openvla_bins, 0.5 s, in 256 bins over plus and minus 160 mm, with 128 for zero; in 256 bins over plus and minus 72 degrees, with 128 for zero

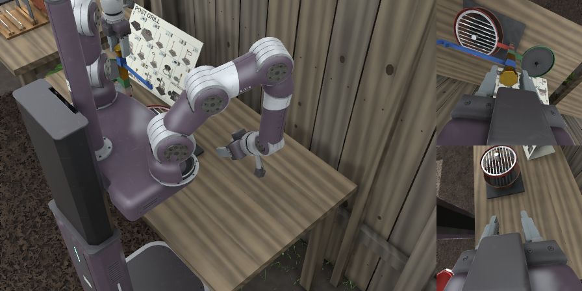R 30 6 1578, -48 8 87, 75 -47 46, 50. L -341 -330 1766, 1 71 70, -76 -45 46, 50. Base. Camera 1427, 0 -69 -73

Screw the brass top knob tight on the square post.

128 128 128 128 128 128 135 128 128 128 128 128 128 0 128 128 128
